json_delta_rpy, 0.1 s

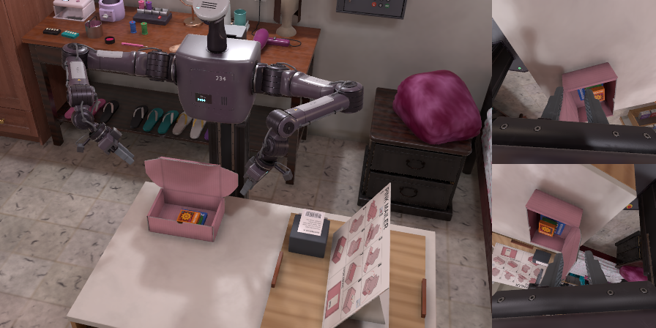R 429 -222 205, -6 68 -73, -89 -37 -27, 33. L 452 198 168, 2 -42 -91, 94 -30 16, 33. Base. Camera 1872 488 1450, -76 -16 -63, -21 98 1

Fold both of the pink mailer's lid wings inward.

{"right": {"position": {"x": -5.9, "y": 0.9, "z": -8.9}, "rotation": {"roll": -4.3, "pitch": 3.8, "yaw": -8.9}}, "left": {"position": {"x": -16.8, "y": -1.4, "z": 5.6}, "rotation": {"roll": -2.6, "pitch": 3.5, "yaw": 6.8}}}
